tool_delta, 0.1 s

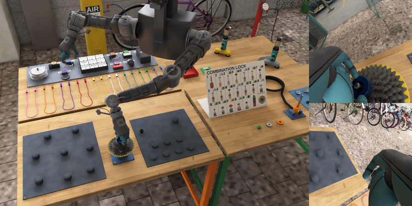R -458 920 1428, 0 100 1, -60 1 -80, 38, tips 15 11 114, 15 83 114, 6 44 74, -10 40 66. L -160 1185 1064, -1 100 -1, -53 0 85, 21, tips 16 -21 106, 17 -71 106, 6 -43 71, -10 -40 63. Base. Camera 1303, 1 65 76, 100 -2 0

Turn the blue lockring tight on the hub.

R501500500500500500501t500500500i500500500m500500500r500500499 L500499500501500522485t501490498i501508498m500500497r500500497 B500500500
